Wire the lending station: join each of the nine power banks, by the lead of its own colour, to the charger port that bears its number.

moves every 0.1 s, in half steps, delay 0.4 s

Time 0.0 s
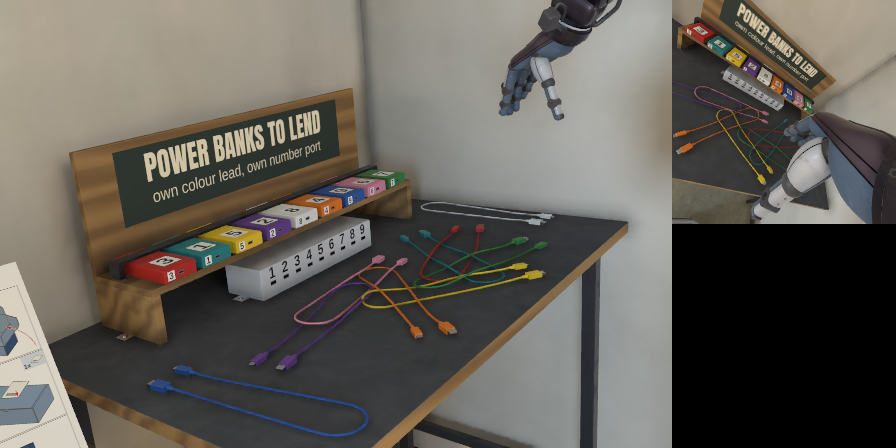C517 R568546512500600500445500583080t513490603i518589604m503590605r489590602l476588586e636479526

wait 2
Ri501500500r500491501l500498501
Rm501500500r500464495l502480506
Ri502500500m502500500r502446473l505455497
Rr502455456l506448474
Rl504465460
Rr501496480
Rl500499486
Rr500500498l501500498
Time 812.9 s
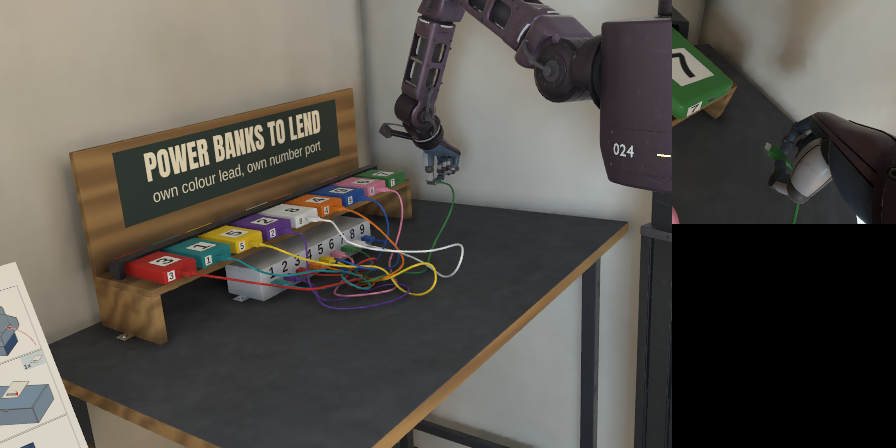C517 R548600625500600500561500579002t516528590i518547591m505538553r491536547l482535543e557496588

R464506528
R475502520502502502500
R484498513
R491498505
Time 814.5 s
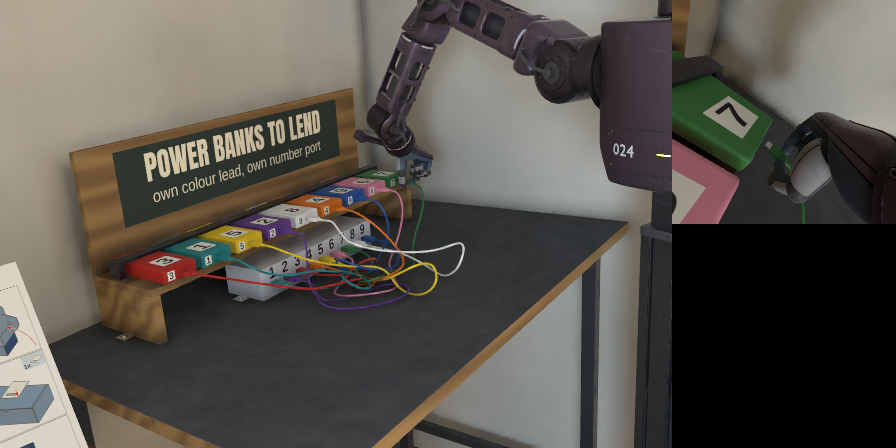C517 R534602637499599513565491575002t516528590i516547591m505538553r491536547l482535543e552505590

R500498498500490500500
hold
hold
R496498503
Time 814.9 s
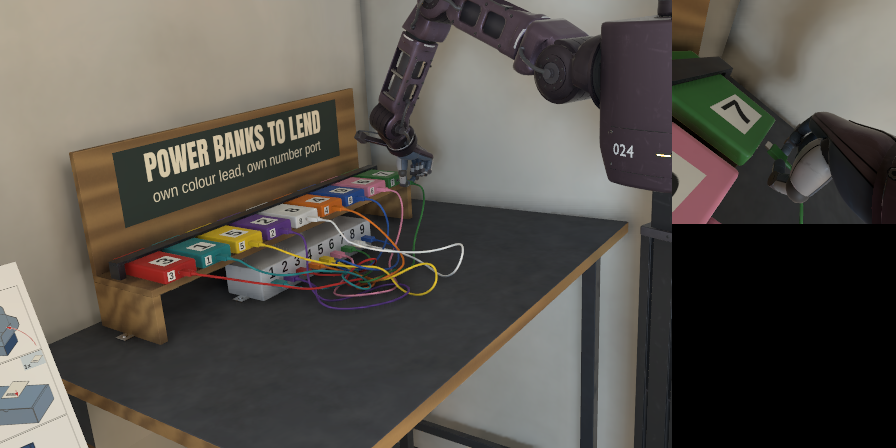C517 R534602637499599512557490581002t517528590i516547591m505538553r491536547l482535543e552504589

R493498505
R491500505
R491500505
hold
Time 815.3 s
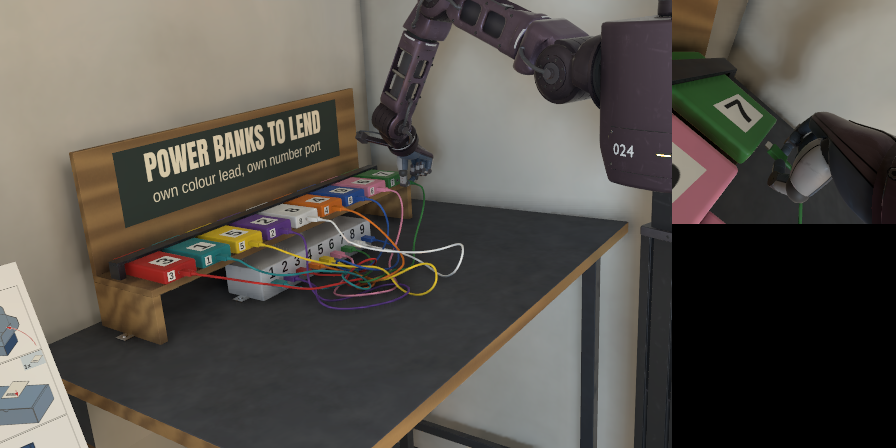C517 R534601637499599512555491583002t517528590i516547591m505538553r491536547l482535543e552504589

hold
hold
hold
hold
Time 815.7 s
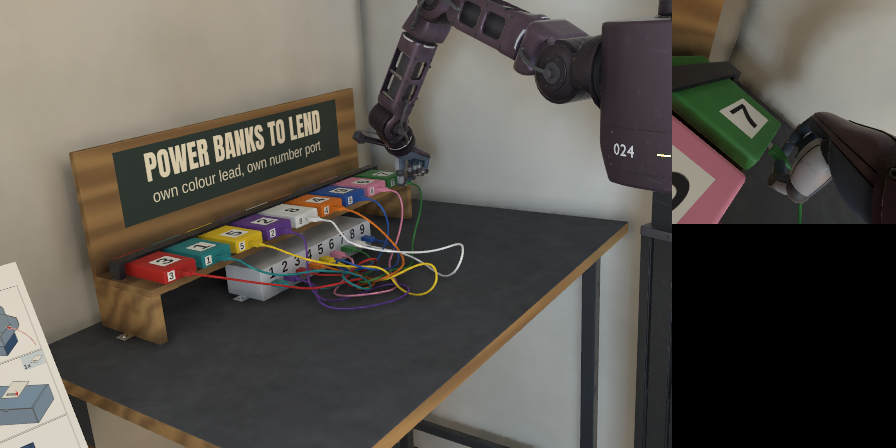C517 R533602638499599512556491583002t516528591i516547591m505538553r491536547l482535543e552505590

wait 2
R496496501508500513500t501513494i503488491
R496496501512500526500t501516491i503485488
R494496501510500527500t502517491i504484488
R492496499507500521500t503518491i504483488
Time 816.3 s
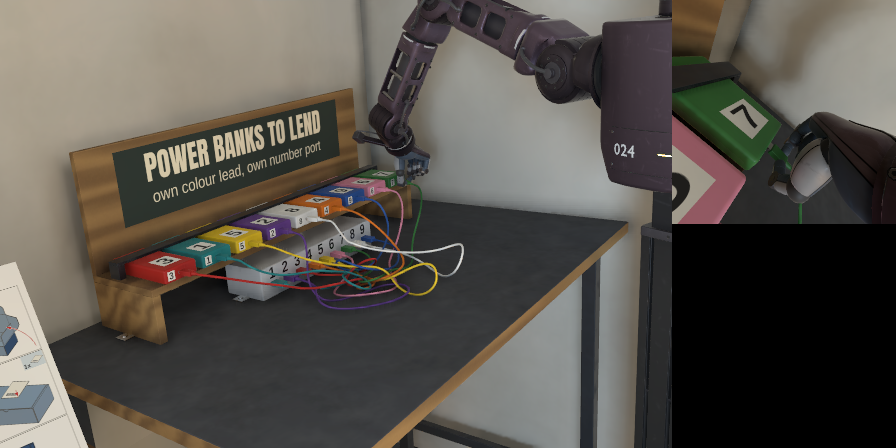C517 R533602638499599512555491583002t516528591i516547591m505538553r491536547l482535543e552505590

R492496503506500513500
R497494507
R495494505
R492496499
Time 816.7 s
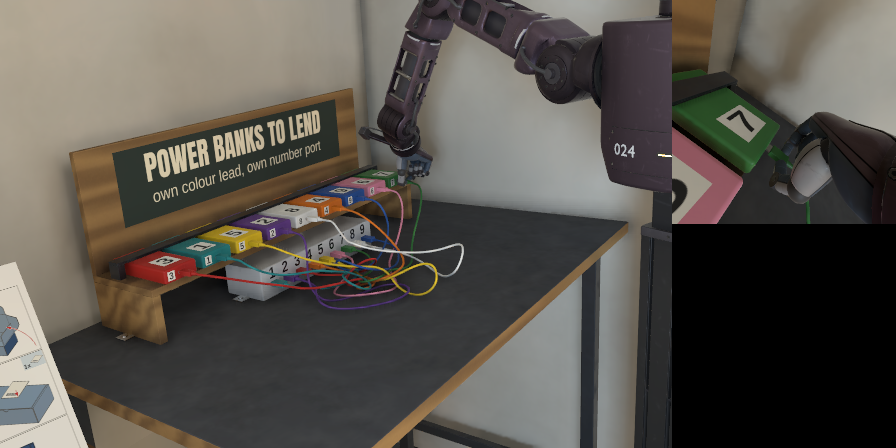C517 R532602638484597519557494582001t515528590i515547591m505538553r491536547l482535543e552503589

R492496499
hold
Ri504482486
R494496501
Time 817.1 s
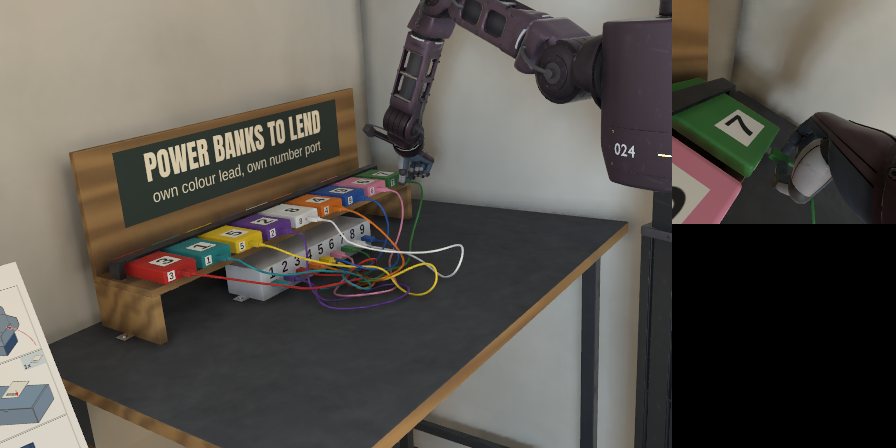C517 R532601639480596520557494582001t513529590i515548592m505538553r491536547l482535543e552503589

hold
hold
hold
hold
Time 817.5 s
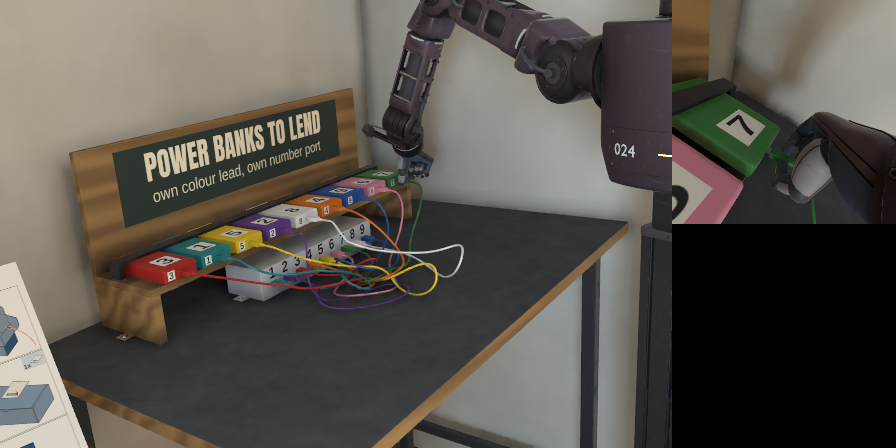C517 R532601639480596520557494582001t513529590i515548592m505538553r491536547l482535543e552503589

R492496501493500505500
R490496502488500512500t505521487i505479481
R488496502484500515500t506522486i506478480
R486496502486498512500i506477480
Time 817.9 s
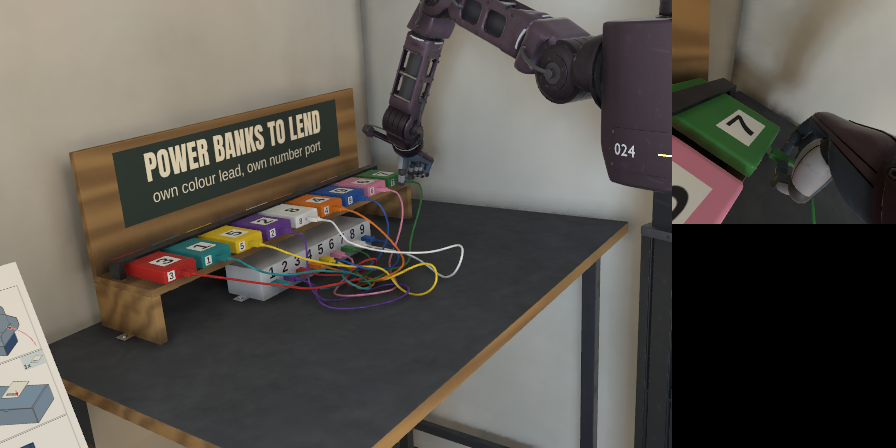C517 R532601639480596520557494582001t513529590i516548592m505538553r491536547l482535543e552503589

R486496504495498505500
R486496504507500495500
R488496502518500487500
R486496498524500482500
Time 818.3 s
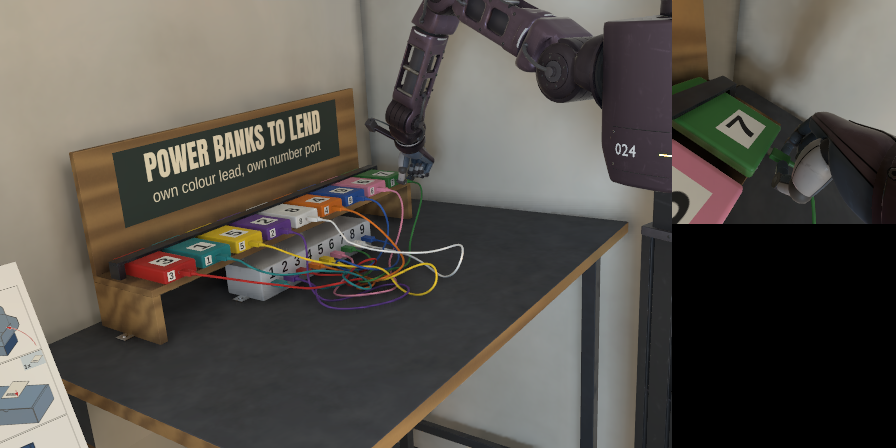C517 R531601639473596511557507582001t513529591i515548592m505538553r491536547l482535543e555501590

R486496498524498482500
R488496500519498489500
R488496502502500502500
R488496502487500510500
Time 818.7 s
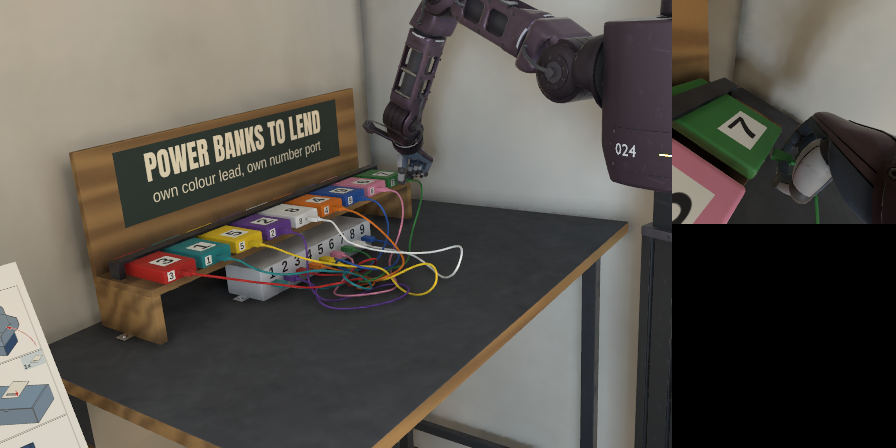C517 R531601639481596520558495582000t512530590i515547592m505538553r491536547l482535543e552503589

R488496502489498510500
hold
R488496500
hold
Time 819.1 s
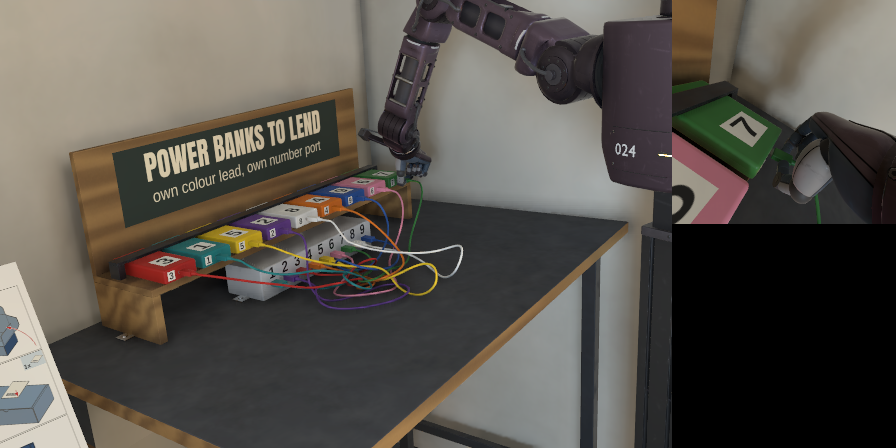C517 R531601639482596522557492581000t512530590i515548592m505538553r491536547l482535543e551504589

Rt508521487i506478481
hold
Rt508520488i506479482
hold
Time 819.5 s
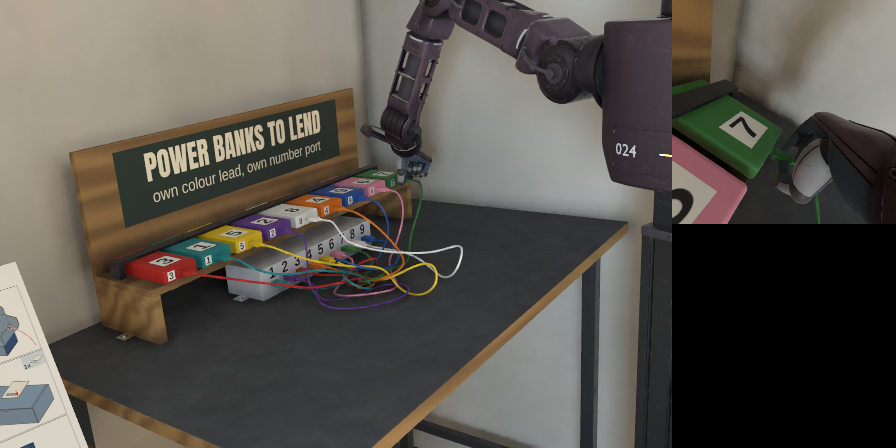C517 R531601639480596521557494582000t512530590i515548592m505538553r491536547l482535543e552503589

R486496500
hold
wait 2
R486496500500504502500t508525483i507476476
R484496500500508502500t509526482i508475475
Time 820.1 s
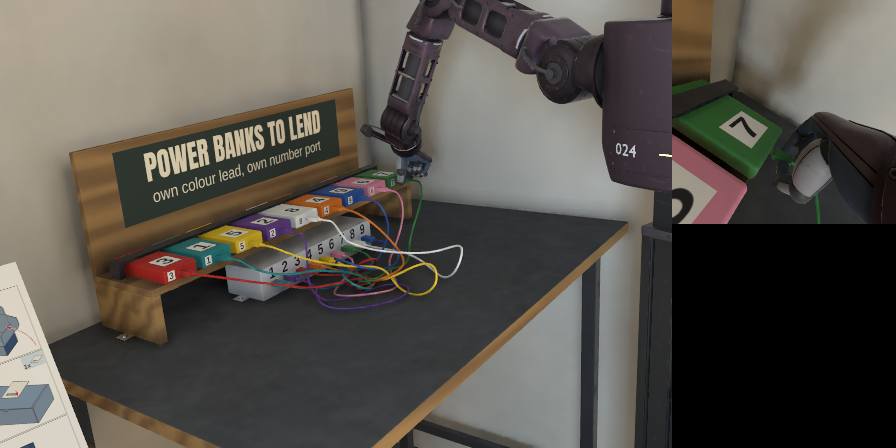C517 R531601639481596521557494582000t512530590i515548592m505538553r491536547l482535543e552503589

R484496500500508500500
R484496500500508500500t507526479i507474477
R486496502500508500500
R486496504500508502500
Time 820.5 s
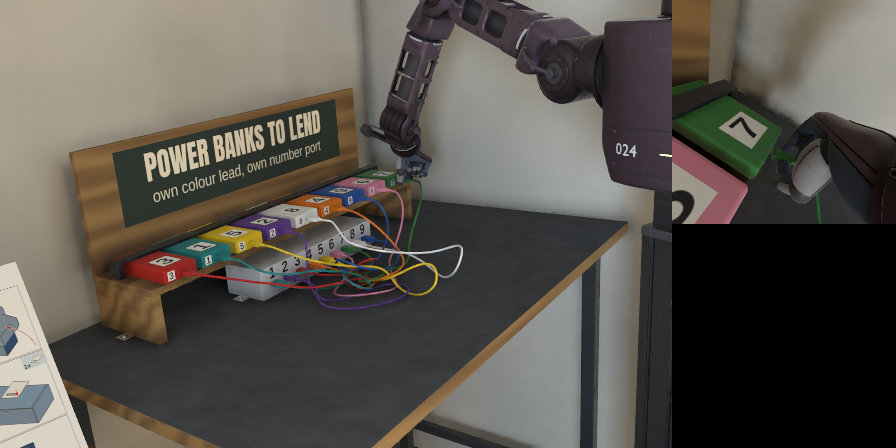C517 R531601639481596521560494580000t512531590i515548591m505538553r491536547l482535543e552504589

R486496502
Rt509523482
hold
hold
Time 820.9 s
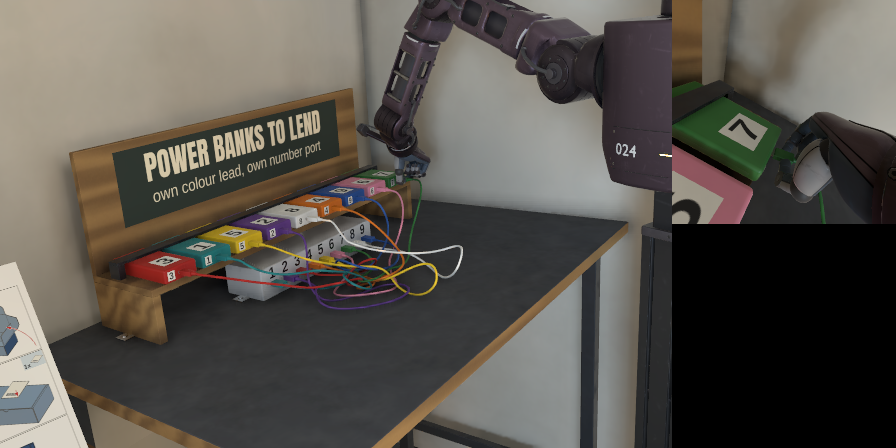C517 R530601640482596522565495576000t510533588i515550592m505538553r491536547l482535543e551505589

hold
Rt510520485i507474479
R490498498t509519487i506475481
Rt510518488i506476483
R490500498t509517489i505477484
R491500495t509516489i505478484
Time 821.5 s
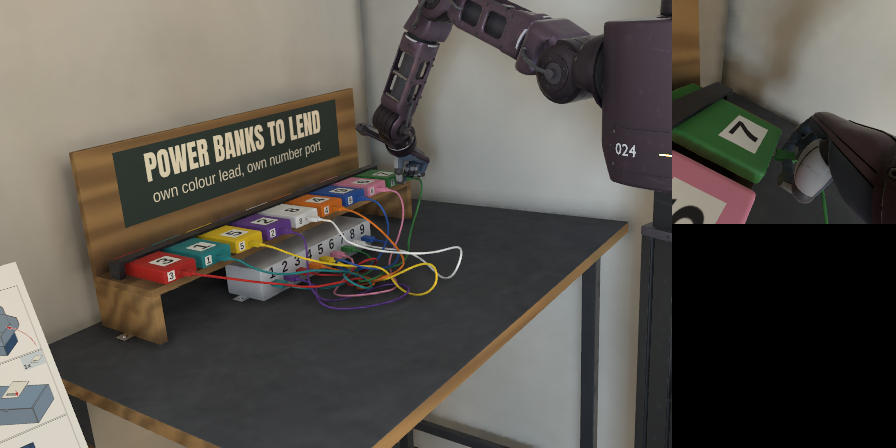C517 R530601640482596522565495575000t509534588i515550592m505538553r491536547l482535543e551505589

Rt509516490i505478485
R489498496500500500500i505479485
hold
R490498498t508516490
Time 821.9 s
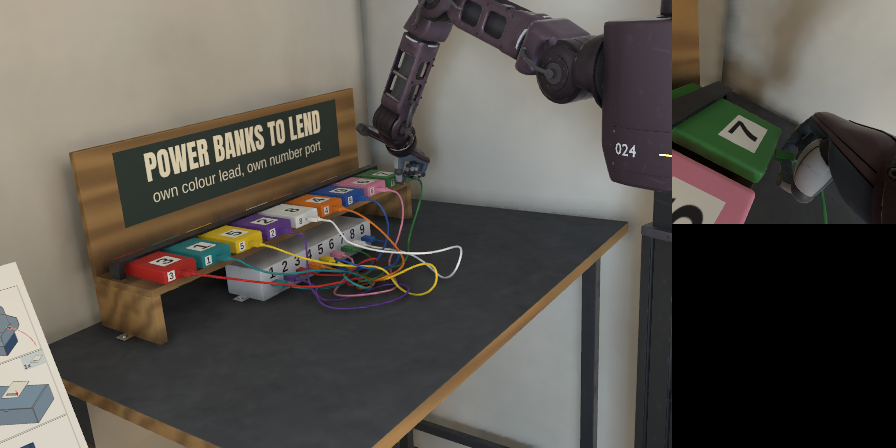C517 R530601640482596522565495575000t510533589i515550592m505538553r491536547l482535543e551505589

Ri505479486
hold
Rt508516491
Rt508518488i506477483
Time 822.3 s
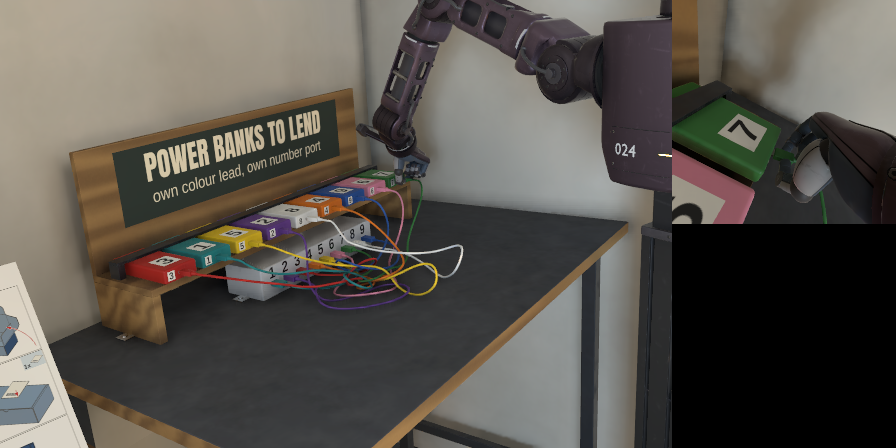C517 R530601639482596522566494575000t511532589i515549592m505538553r491536547l482535543e551505589

Rt508520487i506476481
R487498496t508520486
R485498494
R483500495
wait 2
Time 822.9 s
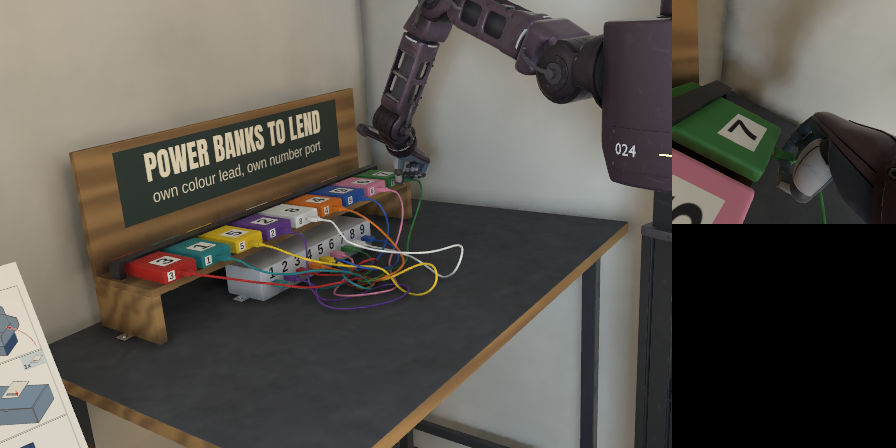C517 R530601639482596522566494575000t511532589i515549592m505538553r491536547l482535543e551505589

R484498498
R482498499
Rt507520486i506476482
hold
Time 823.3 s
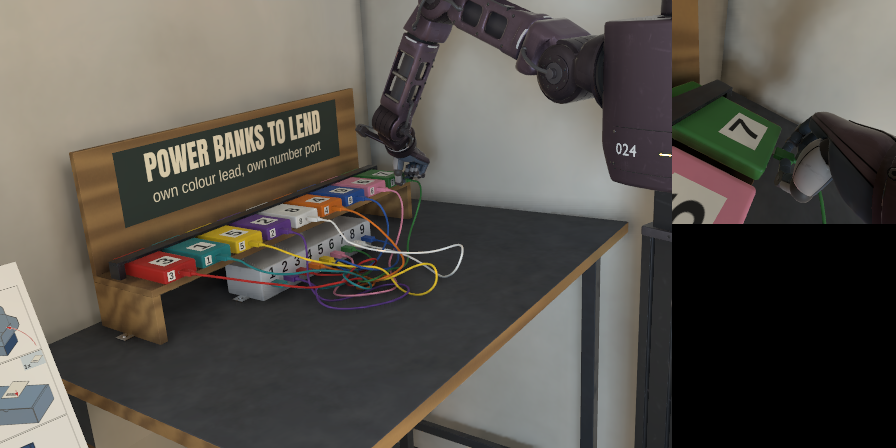C517 R530601639483596523566494575000t511532589i515550592m505538553r491536547l482535543e551505589

hold
hold
hold
R482498499t507521485i506475480
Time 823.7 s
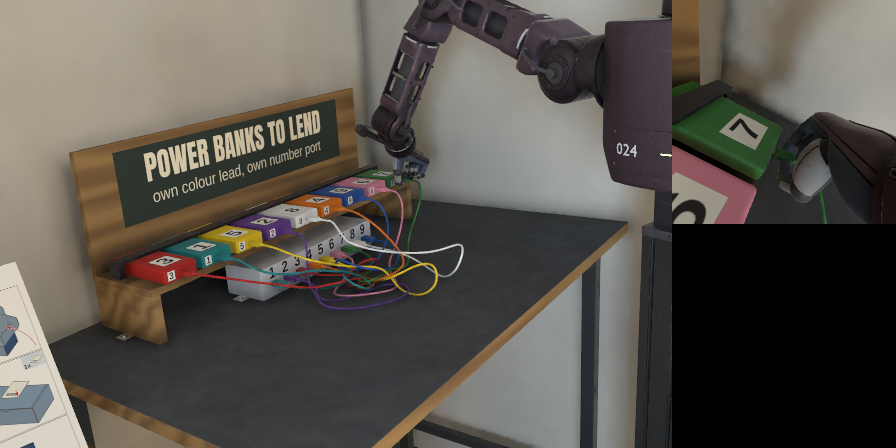C517 R530601639483596523566494575000t511533589i515550592m505538553r491536547l482535543e551505589

hold
R481498497
R481498495
R481498497
R484498498
R482498499
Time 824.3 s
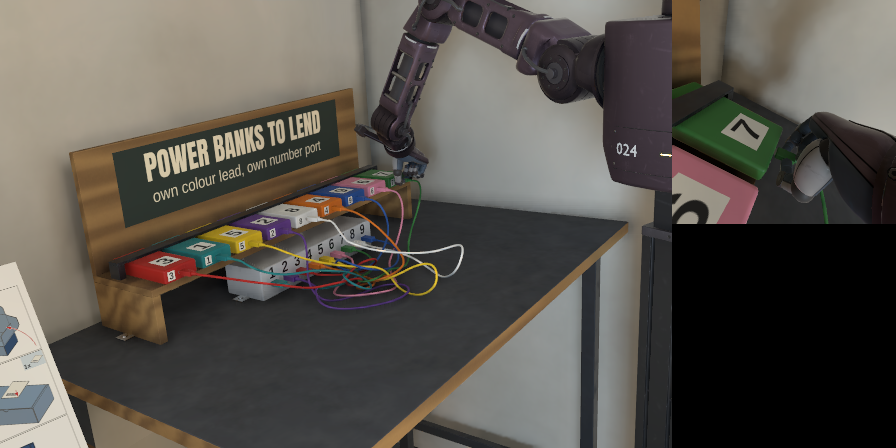C517 R530601639483596523566494575000t510534588i515551592m505538553r491536547l482535543e551505589

R481498497
hold
R482498499
hold
hold
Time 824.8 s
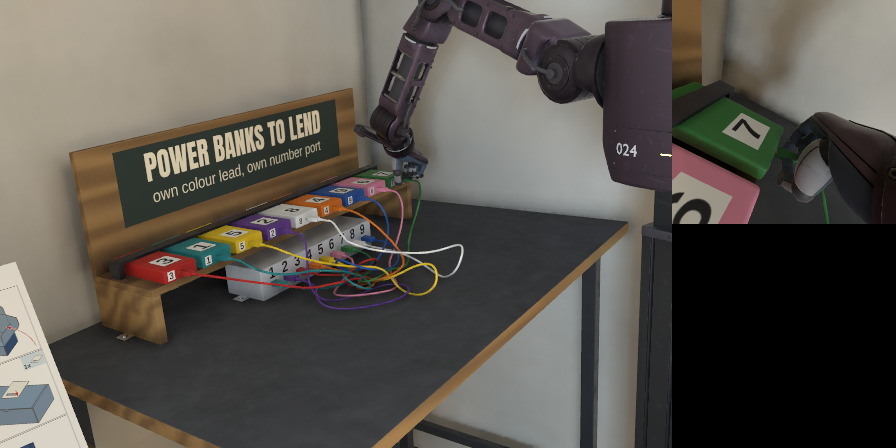C517 R529601639483596523566494575000t509534588i515551592m505538553r491536547l482535543e551505589

hold
R486500498t509516489i506475483m500500499
R488500498t508514491i505477485
R490498500t507512493i504479488
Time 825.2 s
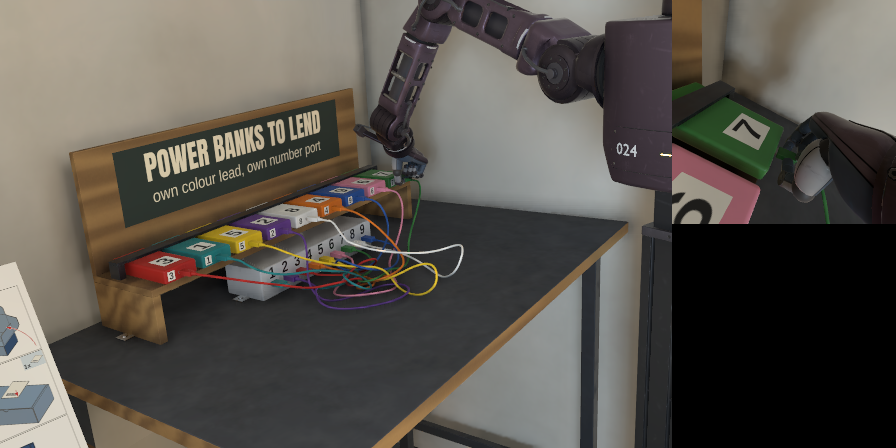C517 R529601639483596523566494575000t509535588i515551592m505538553r491536547l482535543e551506589

R492498499t506511494i504480489
R494498499t506510494i504481489
R496498499t506510494i503482489
Rt506510494i504483490
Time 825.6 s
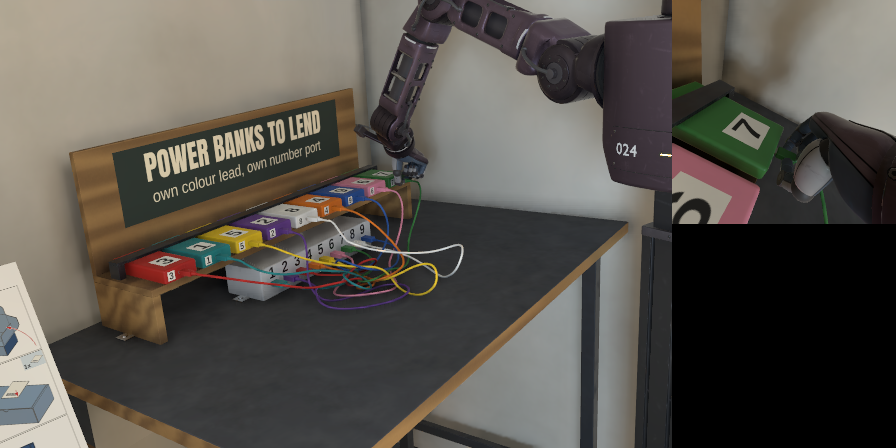C517 R529601639482596523566494575000t510534588i515551592m505538552r491536547l482535543e551505589

Rt505510495i503484491
Ri503485491
hold
Rt505510495i503485492
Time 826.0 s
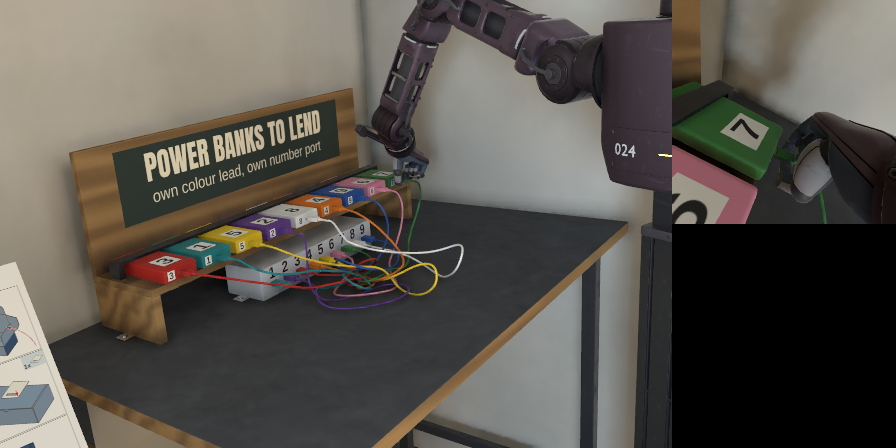C517 R530601639482596522566495575000t511532589i515550592m505538552r491536547l482535543e551505589

hold
Rt503508496i502489494
Rt501503499i501496498
R496498499t500499500i500501500
Rt501497500i500503500
Rt500495500i499504499
Ri500503499
Rt500498500m500500501r500500501
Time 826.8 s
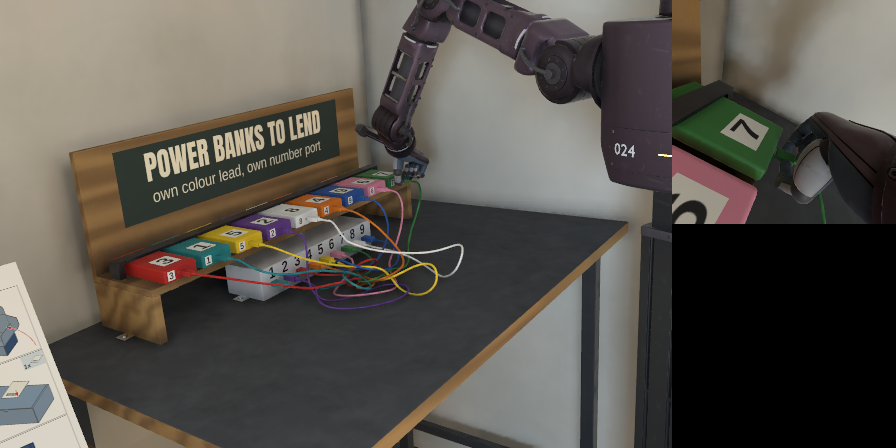C517 R530601639482596522565495575001t510531589i515551593m505538552r491536547l482535543e551505589

Rt502499501m500499504r500499504l500499503
Rt503499501m500498506r500499503
R502500498t503498501m500499507r500498505l500499503
R504500497i500499500m500500505r500500503
